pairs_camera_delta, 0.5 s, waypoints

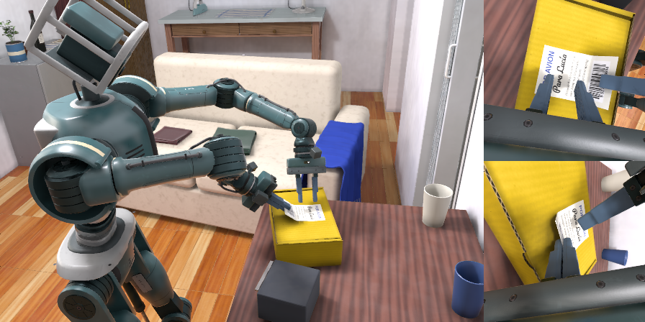R 129 136 1294, 82 50 28, 57 -73 -37, 0. L 196 111 1306, 5 100 -1, -100 5 1, 32. Base. Camera 841, -5 -88 -46

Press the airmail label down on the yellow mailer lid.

R: position x=+0 y=+3 z=+1 rotation rx=+0.0 ry=+0.0 rz=+0.1 grip=+1 | L: position x=+2 y=+35 z=-5 rotation rx=+0.0 ry=-0.7 rz=+0.6 | base forward=+0 left=+0 turn_left=+0.0
